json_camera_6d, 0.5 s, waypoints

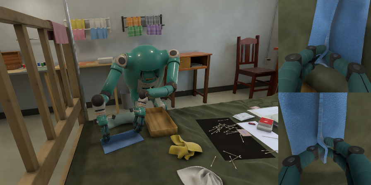R -197 275 923, 18 98 10, 43 1 -90, 0, tips 0 -9 147, 12 7 148, -12 6 148. L -18 240 1000, -21 97 -15, -55 1 84, 0, tips 0 6 146, 12 -6 147, -12 -8 148. Base. Camera 597, -6 -94 -32
{"right": {"position": [-0.197, 0.275, 0.923], "rotation": [0.885, -0.200, 0.420, 0.430, 0.011, -0.903], "gripper": 0.000, "thumb": [0.000, -0.009, 0.147], "index": [0.012, 0.007, 0.148], "middle": [-0.012, 0.006, 0.148]}, "left": {"position": [-0.018, 0.240, 1.000], "rotation": [-0.811, -0.260, -0.525, -0.546, 0.012, 0.838], "gripper": 0.000, "thumb": [0.000, 0.006, 0.146], "index": [0.012, -0.006, 0.147], "middle": [-0.012, -0.008, 0.148]}, "base": [0.000, 0.000, 0.000]}

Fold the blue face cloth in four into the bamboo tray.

{"right": {"position": [-0.180, 0.302, 0.901], "rotation": [0.885, -0.203, 0.419, 0.450, 0.140, -0.882], "gripper": 0.000, "thumb": [0.000, 0.004, 0.141], "index": [0.012, -0.004, 0.143], "middle": [-0.012, -0.004, 0.143]}, "left": {"position": [-0.001, 0.267, 0.979], "rotation": [-0.810, -0.262, -0.524, -0.531, -0.051, 0.846], "gripper": 0.000, "thumb": [0.000, -0.005, 0.141], "index": [0.012, 0.002, 0.144], "middle": [-0.012, 0.003, 0.143]}, "base": [0.000, 0.000, 0.000]}
